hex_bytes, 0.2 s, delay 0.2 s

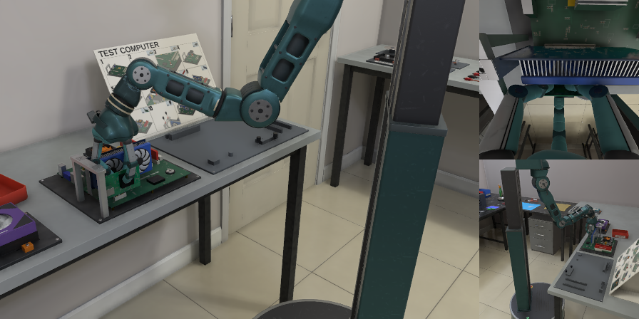R -263 505 968, 3 100 -2, 95 -3 31, 21, tips 0 -19 153, 17 10 153, -16 9 153. Base. Camera 579, 1 43 90, 100 -2 0

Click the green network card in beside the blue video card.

8F19E176D8A083C869E168008008008008008007F18077FA800800800
